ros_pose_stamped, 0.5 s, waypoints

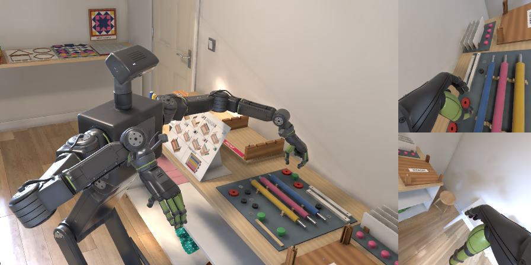R 403 -272 1170, 0 0 -100, 100 -8 0, 96, tips 15 -12 123, 21 106 124, 4 106 125, -13 107 122, -28 104 102. L 522 561 968, -8 -5 -100, -96 -26 9, 37, tips 15 -21 124, 24 -73 126, 6 -73 126, -10 -41 66, -22 -39 59. Base. Camera 904 -1009 1857, -44 78 -44, 86 51 6
right_pose: {position: {x: 0.4030, y: -0.2718, z: 1.1696}, orientation: {x: 0.735, y: 0.678, z: 0.000, w: 0.000}}
right_gripper: {position: 0.0960}
right_thumb: {thumb_x: 0.0150, thumb_y: -0.0121, thumb_z: 0.1231}
right_index: {index_x: 0.0211, index_y: 0.1057, index_z: 0.1242}
right_middle: {middle_x: 0.0040, middle_y: 0.1063, middle_z: 0.1253}
right_ring: {ring_x: -0.0125, ring_y: 0.1067, ring_z: 0.1216}
right_little: {little_x: -0.0282, little_y: 0.1044, little_z: 0.1022}
left_pose: {position: {x: 0.5216, y: 0.5612, z: 0.9680}, orientation: {x: 0.795, y: -0.605, z: -0.015, w: 0.043}}
left_gripper: {position: 0.0375}
left_thumb: {thumb_x: 0.0148, thumb_y: -0.0207, thumb_z: 0.1244}
left_index: {index_x: 0.0237, index_y: -0.0731, index_z: 0.1255}
left_middle: {middle_x: 0.0060, middle_y: -0.0732, middle_z: 0.1256}
left_ring: {ring_x: -0.0098, ring_y: -0.0406, ring_z: 0.0656}
left_little: {little_x: -0.0217, little_y: -0.0394, little_z: 0.0591}
base: {forward: 0.0000, left: 0.0000, turn_left: 0.000}

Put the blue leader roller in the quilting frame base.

right_pose: {position: {x: 0.4022, y: -0.2709, z: 1.1701}, orientation: {x: 0.735, y: 0.678, z: -0.001, w: 0.002}}
left_pose: {position: {x: 0.5202, y: 0.5627, z: 0.9679}, orientation: {x: 0.791, y: -0.610, z: -0.015, w: 0.046}}
left_gripper: {position: 0.0382}
left_thumb: {thumb_x: 0.0149, thumb_y: -0.0200, thumb_z: 0.1244}
left_index: {index_x: 0.0236, index_y: -0.0735, index_z: 0.1255}
left_middle: {middle_x: 0.0060, middle_y: -0.0733, middle_z: 0.1256}
left_ring: {ring_x: -0.0098, ring_y: -0.0406, ring_z: 0.0658}
left_little: {little_x: -0.0214, little_y: -0.0401, little_z: 0.0581}
base: {forward: 0.0229, left: -0.0287, turn_left: 0.000}
